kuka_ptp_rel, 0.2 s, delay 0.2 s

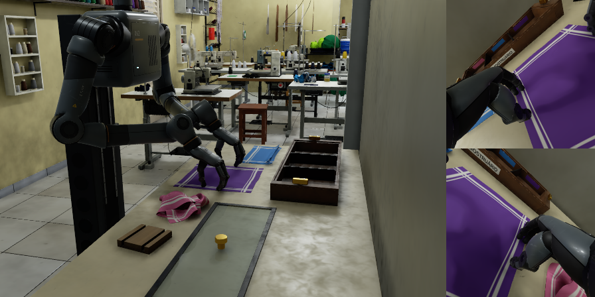R joints -17 22 -43 114 -24 -61 52, 396 -111 18, 0 -1 -100, 100 -2 0, 44, tips 17 16 124, 26 77 125, 6 78 125, -15 78 121. L joints -11 34 -49 118 -18 -62 59, 392 122 25, 0 0 -100, -100 2 0, 45, tips 17 -16 123, 26 -77 124, 6 -77 124, -15 -77 121. Torso joints 759. Base. Camera 792 -1398 501, -26 93 -26, 96 27 -1

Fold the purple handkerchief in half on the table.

R: PTP_REL {A1 0.12, A2 -0.08, A3 0.03, A4 -0.43, A5 0.03, A6 0.26, A7 0.09}
R: GRIP(44.6)
L: PTP_REL {A1 -0.01, A2 -0.12, A3 -0.04, A4 -0.52, A5 -0.15, A6 0.40, A7 0.15}
L: GRIP(45.0)
